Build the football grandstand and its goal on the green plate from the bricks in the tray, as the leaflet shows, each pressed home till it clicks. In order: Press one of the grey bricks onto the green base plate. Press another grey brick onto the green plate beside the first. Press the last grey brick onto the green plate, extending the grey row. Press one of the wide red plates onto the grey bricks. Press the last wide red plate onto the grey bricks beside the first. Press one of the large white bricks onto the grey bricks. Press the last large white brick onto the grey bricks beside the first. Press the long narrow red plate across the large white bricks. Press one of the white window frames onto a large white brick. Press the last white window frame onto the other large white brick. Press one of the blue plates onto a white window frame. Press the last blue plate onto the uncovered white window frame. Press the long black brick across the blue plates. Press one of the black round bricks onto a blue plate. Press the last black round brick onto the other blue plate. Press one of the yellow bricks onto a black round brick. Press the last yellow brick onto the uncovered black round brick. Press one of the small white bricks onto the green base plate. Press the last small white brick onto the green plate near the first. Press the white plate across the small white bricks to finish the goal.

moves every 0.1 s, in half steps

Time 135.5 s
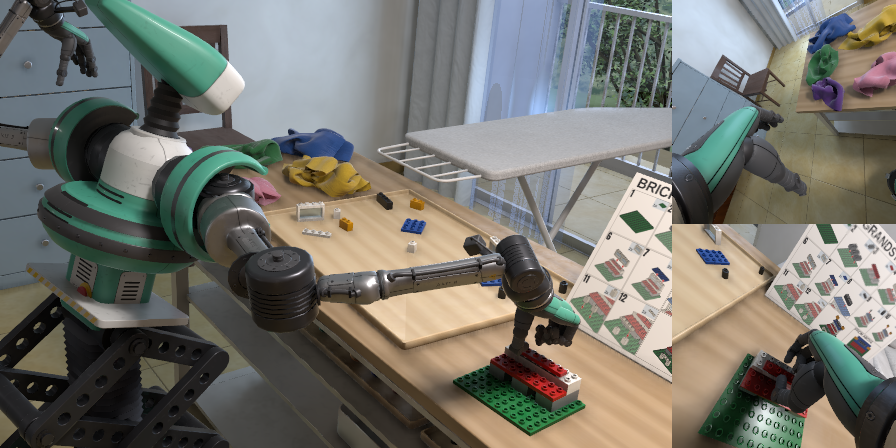C523 R588669523495600507580500560011t518528606i517565608m507543572r490540564l479539557e491632495 L358611703500600500465500406096t515512623i521394624m504394625r487393622l472396602e311630648

Rr500500502
Rr500500502l500500502
R500500500500506500500t500503500i501497500
R500500500497542503500t500505500i501495500e477496492
R500500500496580506500i501495500
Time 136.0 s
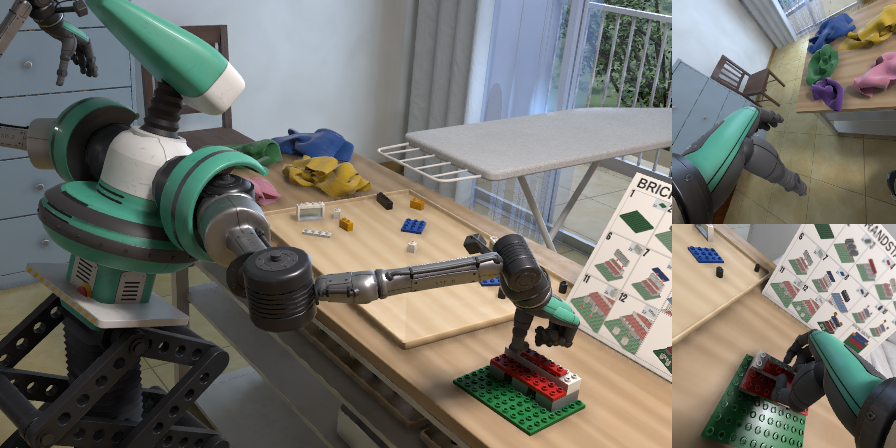C523 R589670523495600507586501551008t518531606i518563608m507544574r490540566l479539559e489632494 L358611703500600500465500406096t515512623i521394624m504394625r487393622l472396602e311630648

R500498500494600507500i500495500
R500498500494602507500i500495500e493462498
R501500502494604507500t499502500i500495500
R503500501496608506500t500503500i501495500
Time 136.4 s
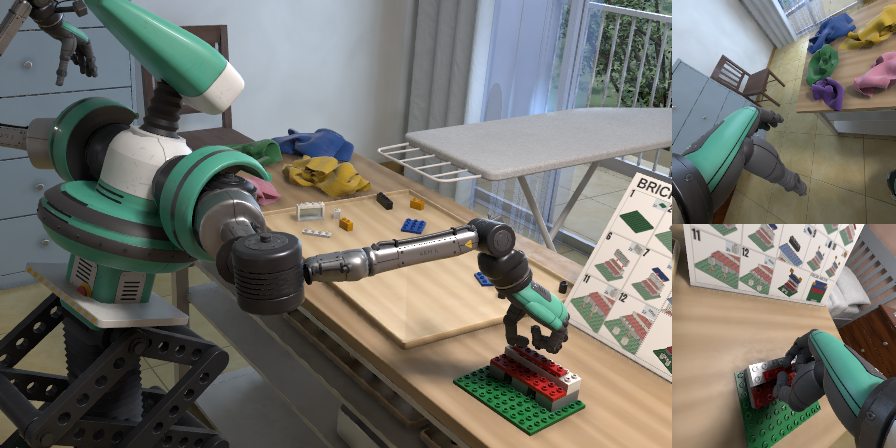C523 R588669523495600507598506481001t518534606i518556608m507544574r490540566l479539559e487625493 L358611703500600500465500406096t515512623i521394624m504394625r487393622l472396602e311630648

R502500499495610508500t500503500i501495499e557494525
R502500499495606508500t500503500
R506502489489574500500t500503500
R510506475484534493500t500503500i500499500
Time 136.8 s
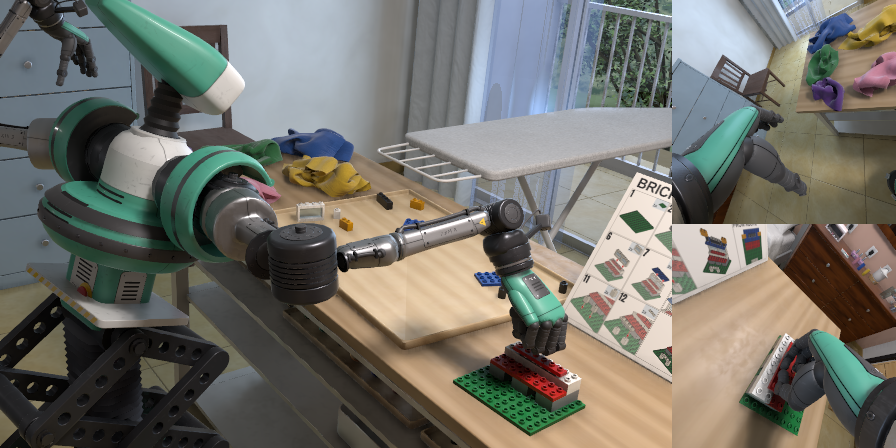C523 R589670522497600506563506423000t518537606i519552607m507544574r490540566l479539559e498624499 L358611703500600500465500406096t515512623i521394624m504394625r487393622l472396602e311630648

R508508476487508494500t500504500
R505510490t500505500
R502512499t500501499
R500516500t500502498i500497499m500500499r500500498l500500499
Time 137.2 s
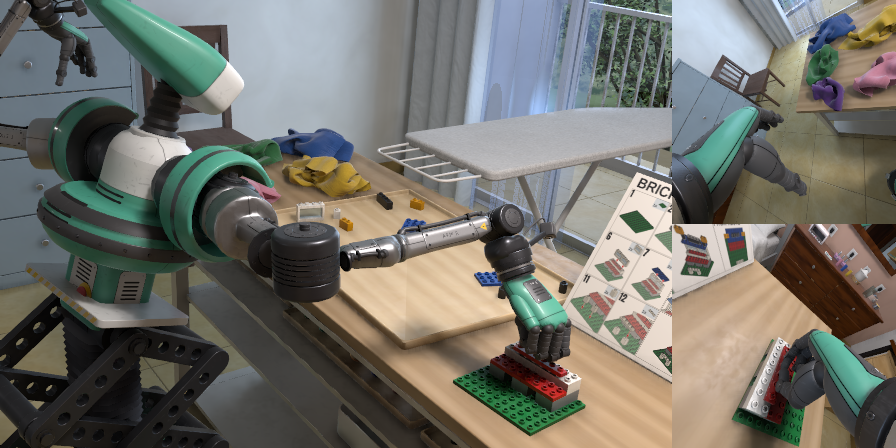C523 R591671518500600500560500420000t517540607i519552608m507544574r490540566l479539559e499623499 L358611703500600500465500406096t515512623i521394624m504394625r487393622l472396602e311630648

R500520500t501506496i501493496m500500497r500500497l500500497
R500524500t502509495i502491495l501500497
R498528501m500500497r500500497
R500530500m500500497r500500497l501501498
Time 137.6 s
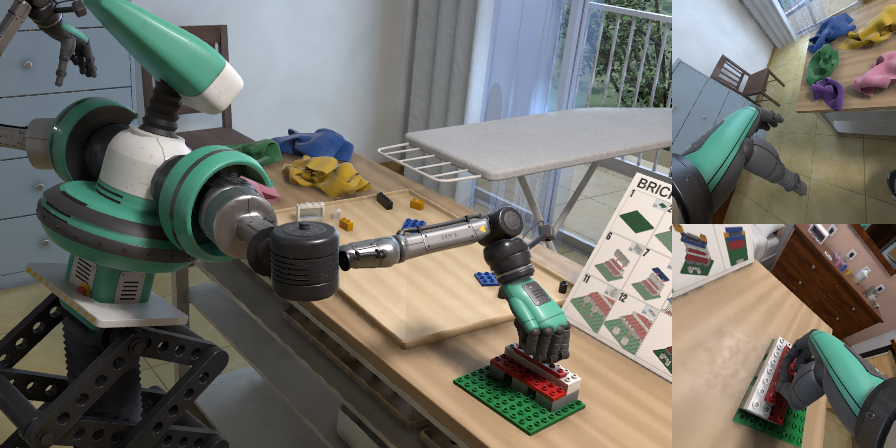C523 R591672518501600500560499420000t517540605i520551606m507544570r490540563l479539556e498623499 L358611703500600500465500406096t515512623i521394624m504394625r487393622l472396602e311630648

R500528500i501492497m500500497r500500497l500500498
Rt501509497m500500497r500500497l500500498
R500510500i501492497m500500497r500500497l500500498
R501490502m500500497l500501498
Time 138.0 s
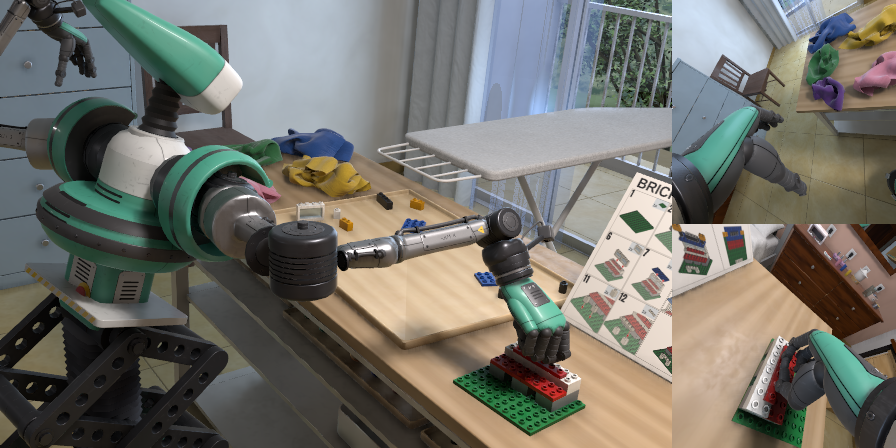C523 R590672518501600500560499420000t518541605i521550606m507544567r490540559l479540554e498623499 L357611703500600500465500406096t515512623i521394624m504394625r487393622l472396602e311630648

R501484502m500500497r500501498l500501498
R498486501500500500500m500501498
R498494501i501492495m500501498r499501499l500501499
Rr499501499l500501499
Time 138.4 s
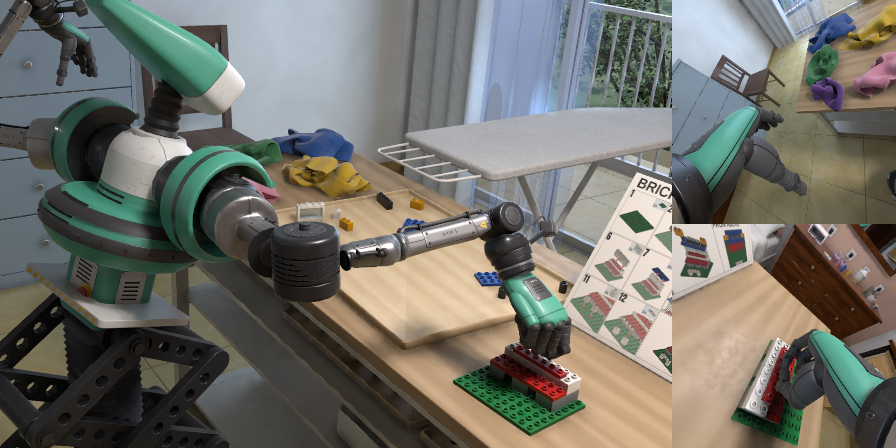C523 R590670518500600500560500420000t517541606i520550607m507545563r490541557l478541552e498623499 L358611703500600500465500406096t515512623i521394624m504394625r487393622l472396602e311630648

hold
Rt502509495r500501499
R500498500i502493495
R498494501t501504497i500498497m500499503r500500502l501499502
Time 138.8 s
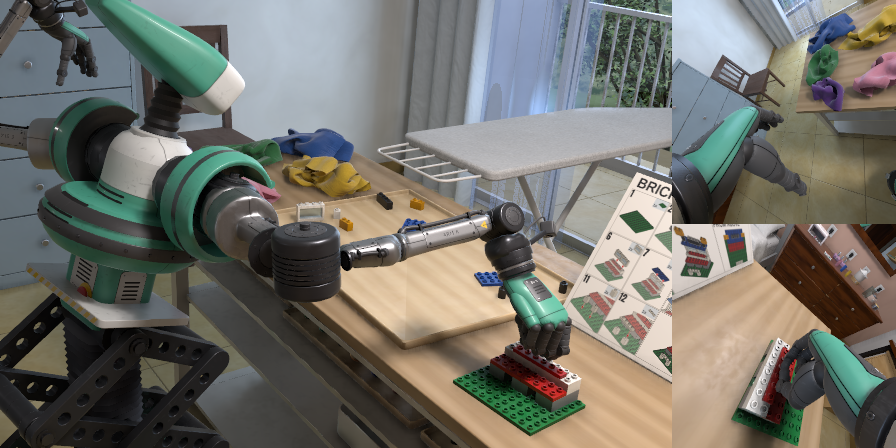C523 R591670518500600500560500420000t517541606i519550607m507545563r490542556l478542551e498623499 L358611703500600500465500406096t515512623i521394624m504394625r487393622l472396602e311630648

R500490500t501497499i500506500m499500506r500499506l501498505
R500486500t500494500i499509501m499499510r500497506
R500482500t500494501r500499507l500499503
R500474500m500500505l500500502
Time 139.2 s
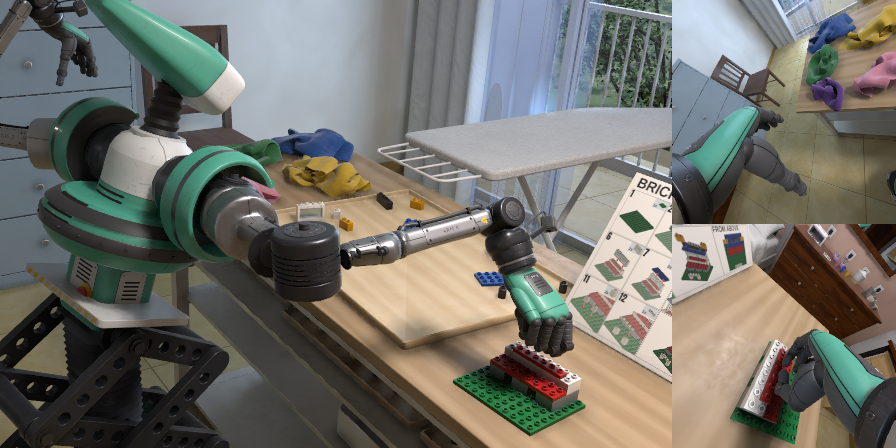C523 R590667518500600500560500420000t517536606i519558608m506543572r490539563l479540556e498623499 L358611703500600500465500406096t515512623i521394624m504394625r487393622l472396602e311630648

R500472500l500500502
R500480500m500500501
R500488500l500500502
hold
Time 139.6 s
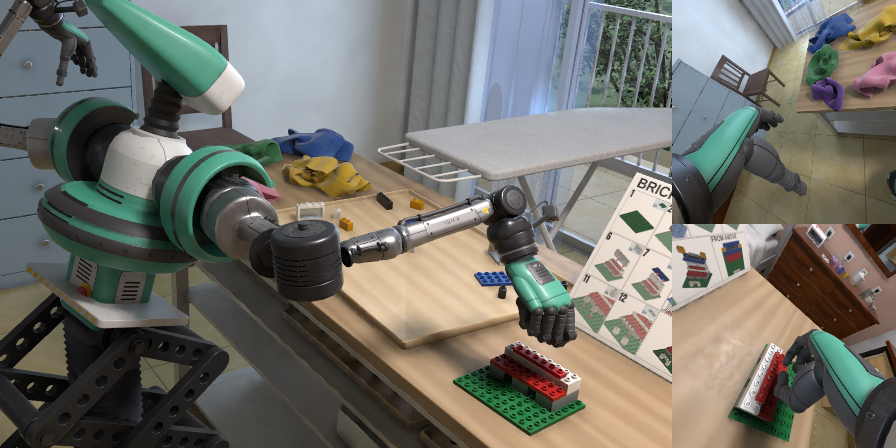C523 R590663518500600500560500420003t517534606i518560608m506544574r490540566l478540558e499623499 L358611703500600500465500406096t515512623i521394624m504394625r487393622l472396602e311630648

Rt500501500
hold
Rl501499501
Rt500500501i500501501
Rt501495506i499508509m500500508
Rt500481516i498523517m499508528
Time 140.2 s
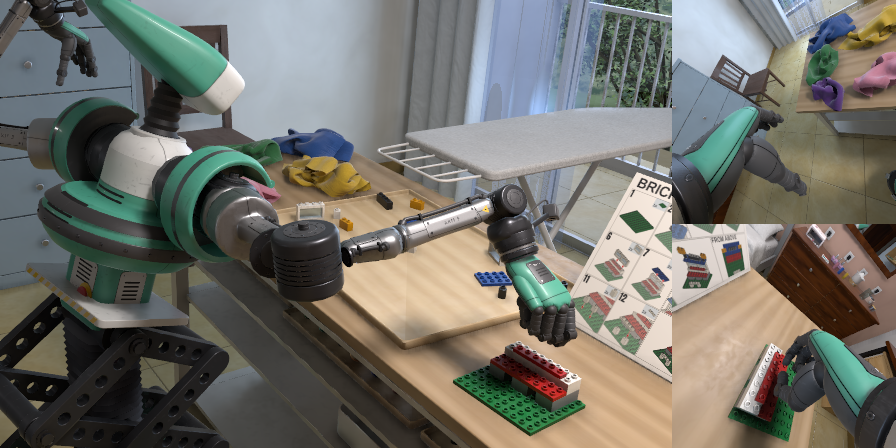C523 R591663518500600500560500420004t517534608i518562611m506543576r490540566l479539560e499623499 L358611703500600500465500406096t515512623i521394624m504394625r487393622l472396602e311630648

Rt500465517i501537515m498535546
Rt498461509i503535505m498557540
Rt499473501i506521498m501553520
Rt498487499i505508498m502528503
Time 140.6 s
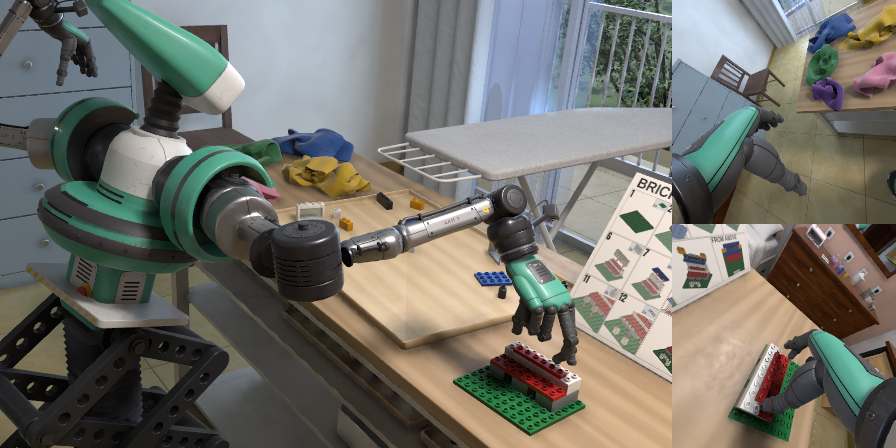C523 R591663518500600500560500420091t516493624i520602625m504595626r490540566l479539560e499623499 L358611703500600500465500406096t515512623i521394624m504394625r487393622l472396602e311630648

Rt499495499m502511500
Rm501504500
Ri501500500
R501494502t499508501i500496501m500495500
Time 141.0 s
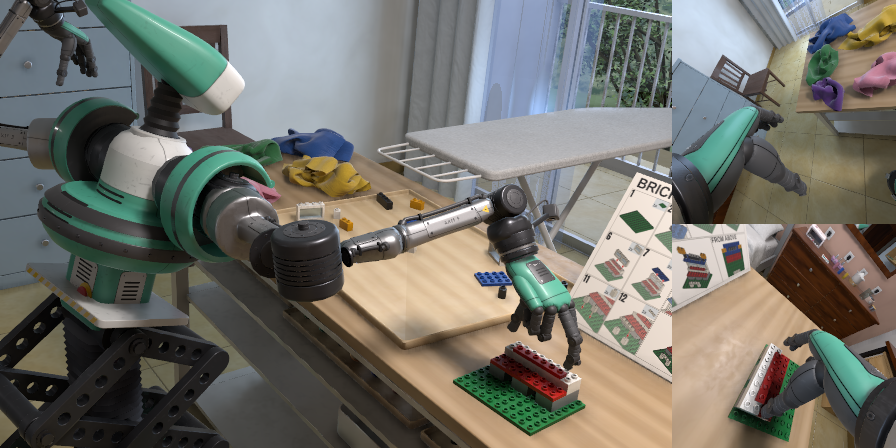C523 R591663518500600500560500420096t516488623i524606624m506606625r490540566l479539560e499623499 L358611703500600500465500406096t515512623i521394624m504394625r487393622l472396602e311630648

R501478508500498500500t499514501i500490501m500489500
R507462523500492500500t500515501i500486501m500488500
R515454550500484500500t500512500i500488500m500488500
R522456575500478500500t500512500i500489500m500488500
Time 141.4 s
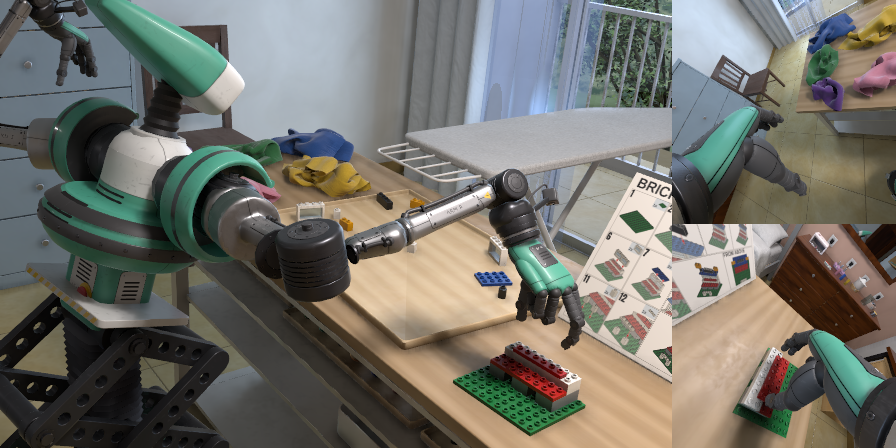C523 R592656524500600500565500424073t515504624i524591626m506593625r490540566l479539560e502623501 L358611703500600500465500406096t515512623i521394624m504394625r487393622l472396602e311630648

R525462593498474501500t500514500i500489500m500488500
R525472604498472501500t500514500i500488500m500488500
R523480609500470500500t500511500i500488500m500488500
R520484608502468499500t500503500
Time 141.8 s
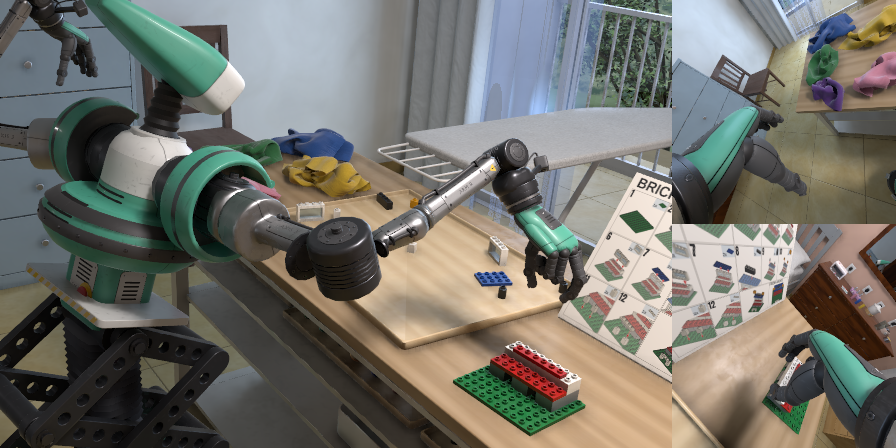C523 R597650545500600500578500438042t515520624i523577626m506577626r490540566l479539560e513626510 L358611703500600500465500406096t515512623i521394624m504394625r487393622l472396602e311630648

R516488609502468499500t500502499i500498499m500498499r500500499l500500499
R513492611500468500500t500498500i500499500m500499500r500501500
R511496612500468500500t500499500r500500501
R509498612500468500500t500505499i500496500m500496499r500500499
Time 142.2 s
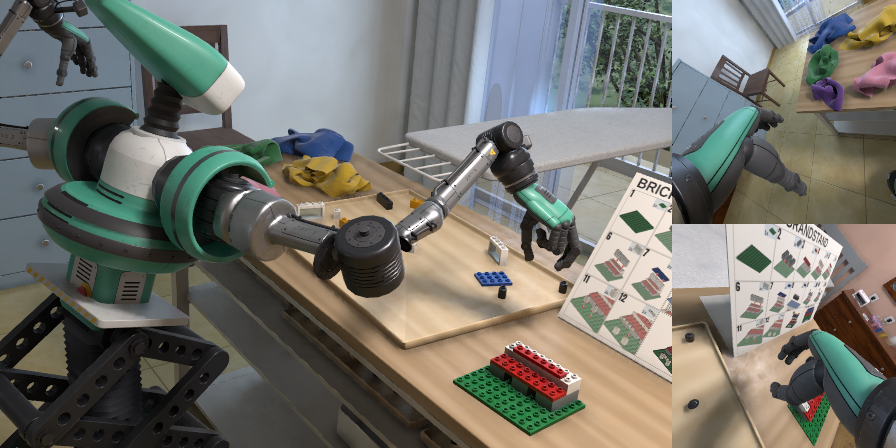C523 R600648568499600500591501458038t515521624i523573625m506573625r490540566l479539559e522630521 L358611703500600500465500406096t515512623i521394624m504394625r487393622l472396602e311630648

R505500612501468497500t500501500i500499500m500499500r500499500l500500501e533508554
R500504611501468497500t500502500i500499500m500499500e528506551
R496508611502468499500t501507499i500496499m500496499r500500499l500501499e528506556
R494512612500468500500t500499500i501500500m500501500r500501500l500501500e524508557
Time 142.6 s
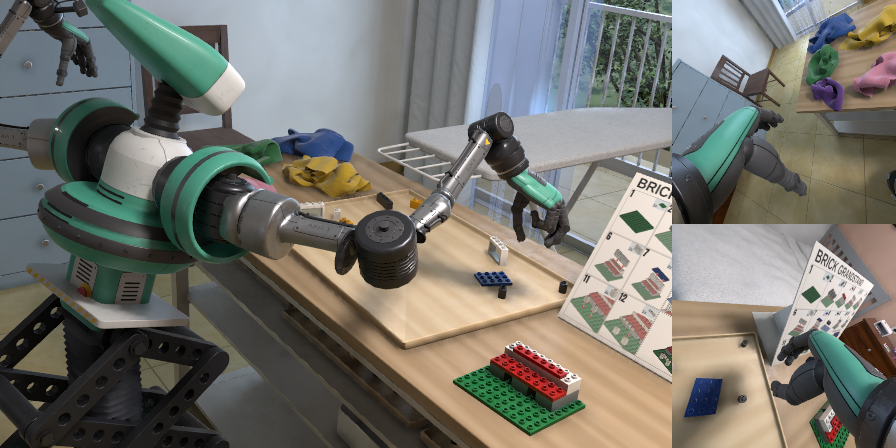C523 R601649591500600500598500480031t515525624i523571625m506571625r490540566l479539559e529632532 L358611703500600500465500406096t515512623i521394624m504394625r487393622l472396602e311630648

R491514611500468500500t500505500i500497500m500497500r500501499l500500499
R487518610502470499500t499497501i500501501m500501501r500500501l500500501
R484524609502470499500t500502500i499499500m500499500
R483528605502470499500t500497500i500501500
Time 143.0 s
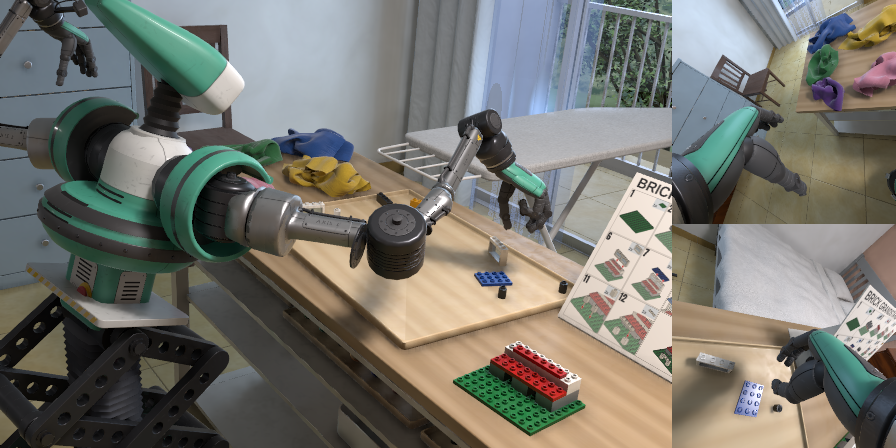C523 R599653615500600500600500502029t515526624i524570626m506570625r490540566l478539560e533634545 L358611703500600500465500406096t515512623i521394624m504394625r487393622l472396602e311630648

R480534598500472500500t500498500
R481540584500476500500
R484542564502482499500
R490540540502488499500
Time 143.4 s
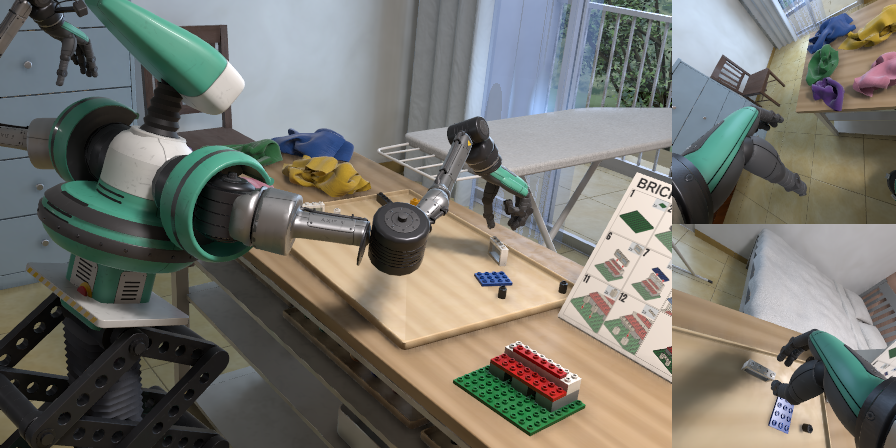C523 R595661633499600499598501520031t515524624i524570625m506570625r490540566l478539560e535638554 L358611703500600500465500406096t515512623i521394624m504394625r487393622l472396602e311630648

R495532521e501506502
R498522507
hold
R498500501
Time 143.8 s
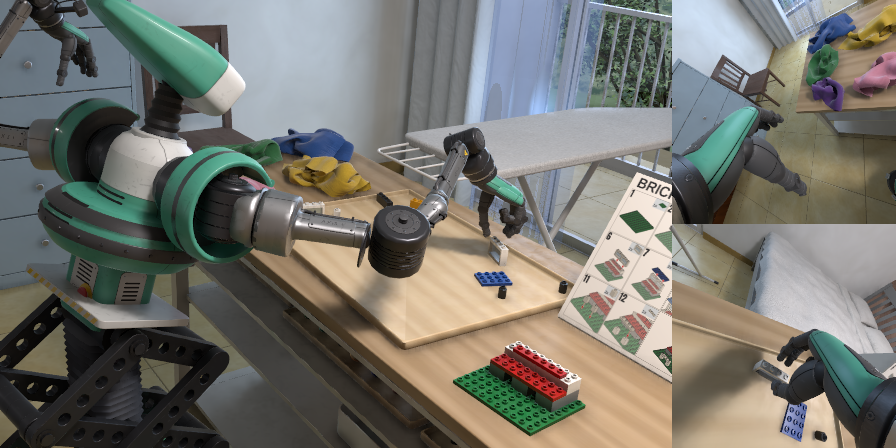C523 R594666635500600500597500522031t515524624i524570625m506570625r490540566l478539560e535639555 L358611703500600500465500406096t515512623i521394624m504394625r487393622l472396602e311630648

hold
R500498500500498500500
hold
hold
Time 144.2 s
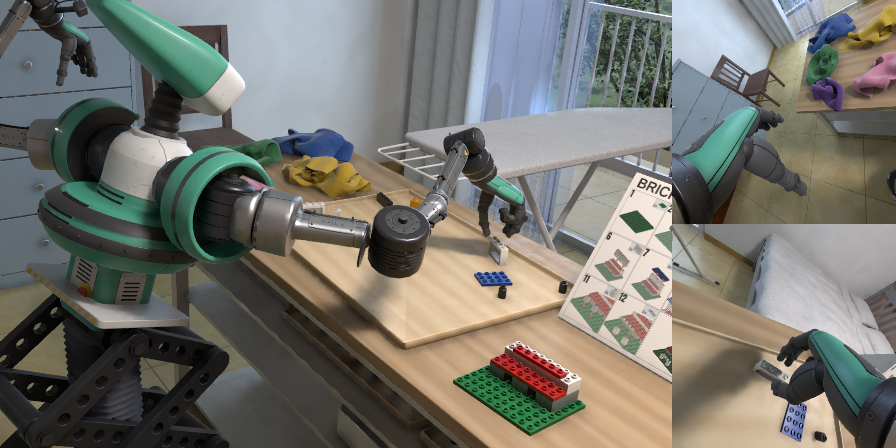C523 R594666635500600500597500523031t515524624i524570625m506570625r490540566l478539560e535639555 L358611703500600500465500406096t515512623i521394624m504394625r487393622l472396602e311630648

R506504500
R511510500502500499500
R509516501
R504520499
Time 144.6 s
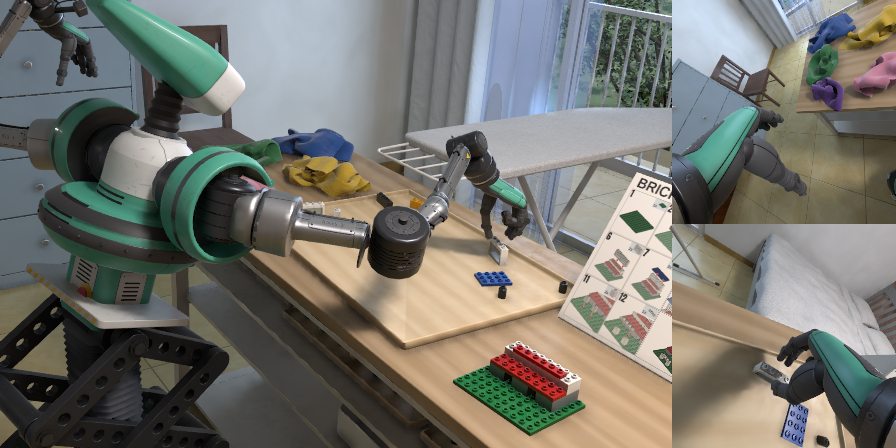C523 R596668636500600500597500523031t515524624i524570625m506570625r490540566l478539560e535639555 L358611703500600500465500406096t515512623i521394624m504394625r487393622l472396602e311630648

R501520497
R499518498
R500512500
R500510500
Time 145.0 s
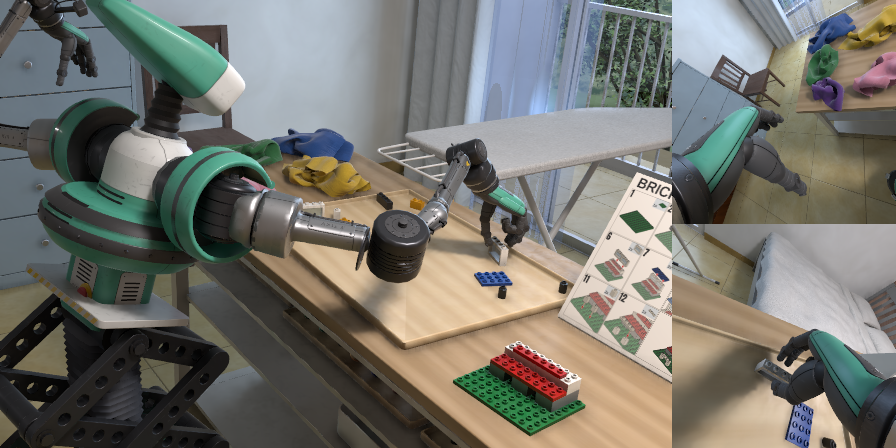C523 R596671635500600500597500523031t515524624i524570625m506570625r490540566l478539560e534641554 L358611703500600500465500406096t515512623i521394624m504394625r487393622l472396602e311630648

hold
R500502500
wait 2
Rt500504500i500495500m500496500
hold
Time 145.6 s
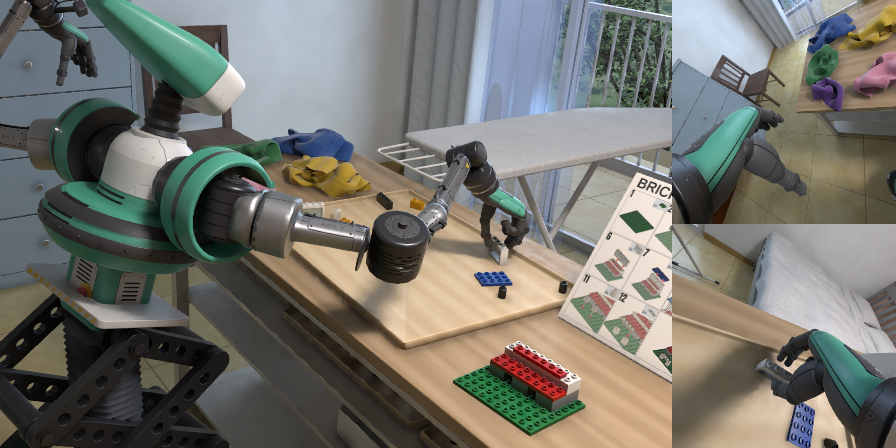C523 R596672635500600500597500523029t515525624i524569625m506569625r490540566l478539560e534641554 L358611703500600500465500406096t515512623i521394624m504394625r487393622l472396602e311630648

Rt500504500i500495500m500496500
Rt500504500i500495500m500496500
Ri500495500m500496500
Rt500503500i500495500m500496500
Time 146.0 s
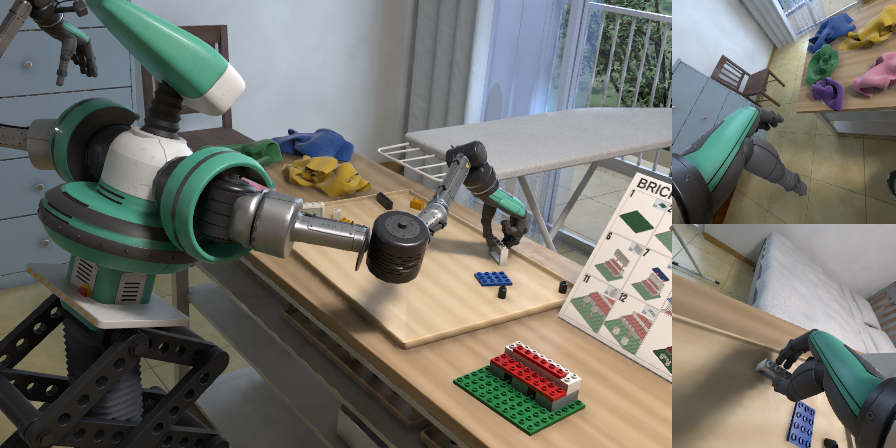C523 R596672635500600500597500523018t515530624i524562625m506563625r490540566l478539560e534641554 L358611703500600500465500406096t515512623i521394624m504394625r487393622l472396602e311630648

Rt500503500i500495500m500496500
Rt500504500i500495500m500496500
Rt500499500i500499500m500496500
Rt500503499i499498499m500499500
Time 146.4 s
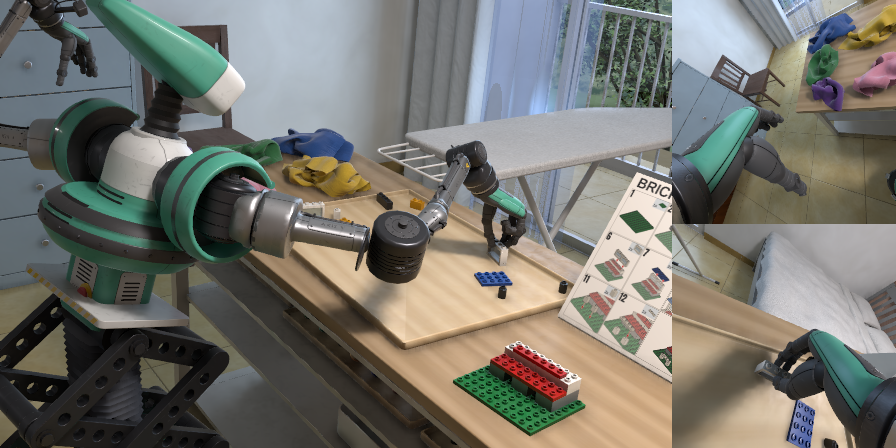C523 R596672635500600500597500523013t515531625i524558626m506559625r490540566l478539560e534641554 L358611703500600500465500406096t515512623i521394624m504394625r487393622l472396602e311630648

Rt501510497i499495498m500498498r500500498l501500498
Rt501516495i499493497m500496497r500500497
Rt502516495i499492497m500494497r500500497l501500497
Rr500500497
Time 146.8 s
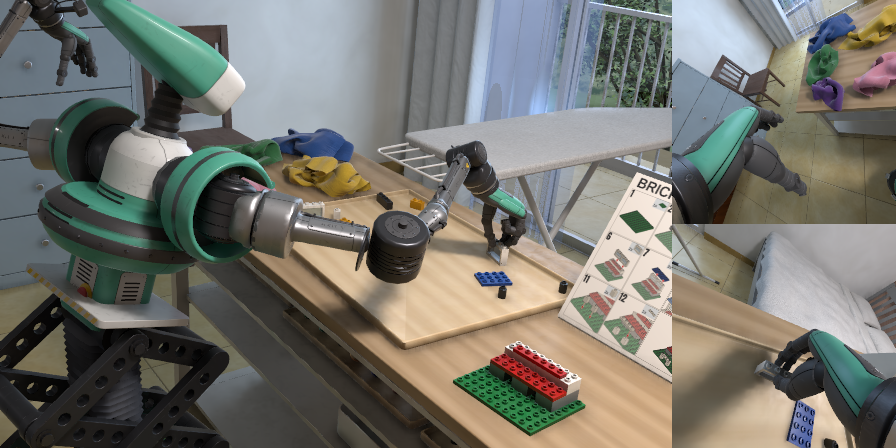C523 R596672635500600500597500523011t515533624i524558625m507560625r490540564l479539558e534641554 L358611703500600500465500406096t515512623i521394624m504394625r487393622l472396602e311630648

R500496500r500500497l501500498
R500494500r500500497l500500498
R500488500r500500497l500500498
R500480500
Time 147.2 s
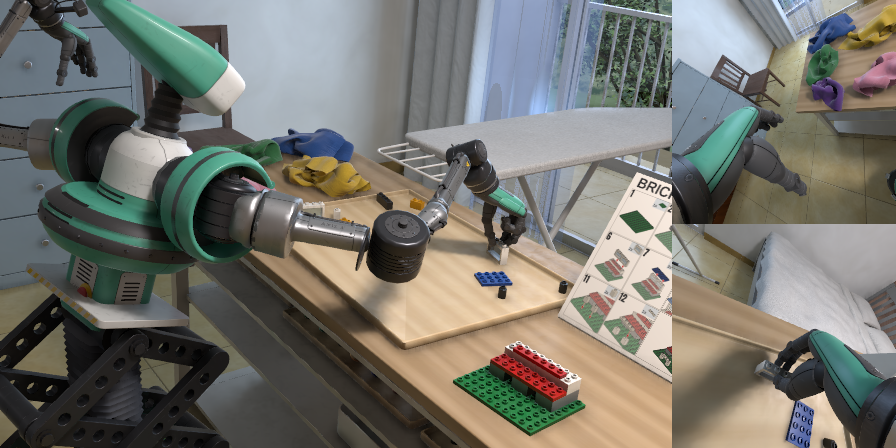C523 R596671635500600500597500523011t515533624i524558625m507559625r490540560l479540555e535641554 L358611703500600500465500406096t515512623i521394624m504394625r487393622l472396602e311630648

R498474501r500501497l500501498
R497472499
R499474498
R500480500r499501499l500501498
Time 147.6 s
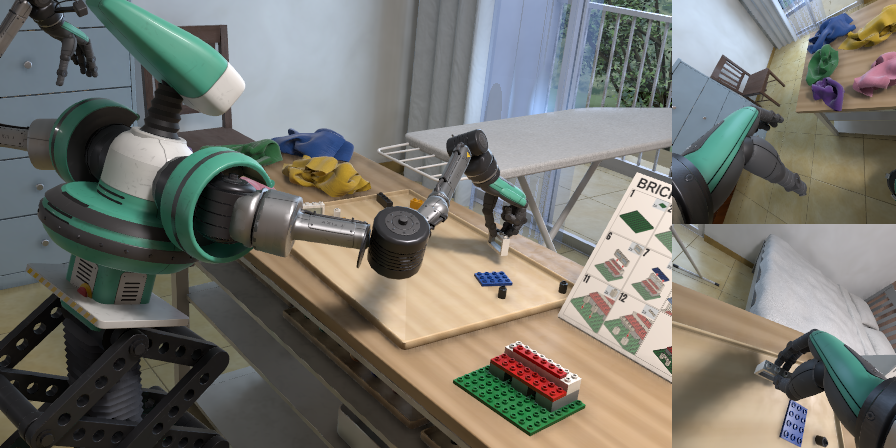C523 R596666635500600501597500523011t515533624i524558625m507559625r491541558l479541553e535639555 L358611703500600500465500406096t515512623i521394624m504394625r487393622l472396602e311630648

R500488500
R500494500
Rr500501499
hold
hold
